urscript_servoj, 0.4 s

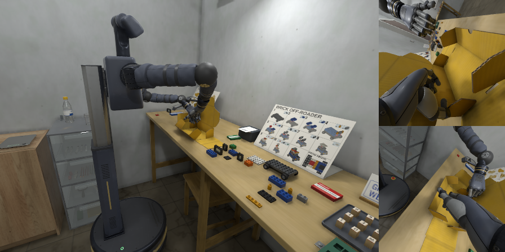R joints 99 51 -118 113 106 -44 -40, 432 -153 127, 0 -14 -99, 1 99 -14, 0, tips 64 96 80, 23 80 105, 5 84 111, -13 78 106, -31 69 91. L joints 42 36 -56 92 77 -44 -65, 569 71 67, 45 -15 -88, 3 99 -15, 22, tips 17 -21 106, 17 -73 108, 6 -44 74, -10 -40 66, -22 -39 60. Torso joints 807. Base. Camera -94 -1082 477, 44 84 -32, 89 -45 3
servoj([1.7192, 0.8888, -2.0611, 1.9650, 1.8509, -0.7659, -0.6950]) # right
rq_move(255) # right
set_thumb([0.064, 0.096, 0.080]) # right
set_index([0.023, 0.080, 0.105]) # right
set_middle([0.005, 0.084, 0.111]) # right
set_ring([-0.013, 0.078, 0.106]) # right
set_little([-0.031, 0.069, 0.091]) # right
servoj([0.7302, 0.6297, -0.9709, 1.6082, 1.3378, -0.7694, -1.1369]) # left
rq_move(197) # left
set_thumb([0.017, -0.021, 0.106]) # left
set_index([0.017, -0.073, 0.108]) # left
set_middle([0.006, -0.044, 0.074]) # left
set_ring([-0.010, -0.040, 0.066]) # left
set_little([-0.022, -0.039, 0.060]) # left
set_torso([0.807])
set_base([0.000, 0.000, 0.0000])

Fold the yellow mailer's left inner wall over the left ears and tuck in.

servoj([1.6746, 0.9412, -2.1519, 2.0565, 1.6908, -0.6890, -0.6282]) # right
set_thumb([0.065, 0.096, 0.080]) # right
set_little([-0.031, 0.068, 0.091]) # right
servoj([0.7024, 0.6190, -0.9677, 1.5626, 1.3862, -0.7444, -1.2002]) # left
rq_move(189) # left
set_thumb([0.028, -0.018, 0.108]) # left
set_index([0.017, -0.072, 0.108]) # left
set_middle([0.006, -0.044, 0.075]) # left
set_little([-0.021, -0.039, 0.059]) # left
set_torso([0.808])
set_base([0.000, 0.000, -0.0004])
